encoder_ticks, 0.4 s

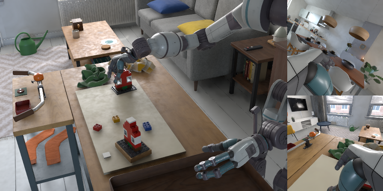R joints -5 49 24 107 13 -81 107, 507 -758 146, 49 -6 -87, -17 -99 -2, 35, tips 21 20 153, 21 96 155, 8 54 93. L joints 28 25 -17 114 12 -41 83, 762 120 288, 57 -72 -39, -82 -53 -22, 119, tips 21 14 152, 30 -130 154, 6 -130 154. Torso joints 545. Base. Camera 1413 650 1030, -53 -67 -52, -77 64 -4
1986,2608,2326,3268,2198,1132,3269,35,21,20,153,21,96,155,8,54,93,2367,2328,1850,3342,2183,1581,2996,119,21,14,152,30,-130,154,6,-130,154,545,0,0,2048

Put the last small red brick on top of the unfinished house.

2074,2593,2209,3238,2177,1225,3262,35,21,20,153,21,96,155,8,54,93,2366,2329,1850,3342,2184,1582,2996,119,21,13,152,30,-130,154,6,-130,154,545,0,0,2048
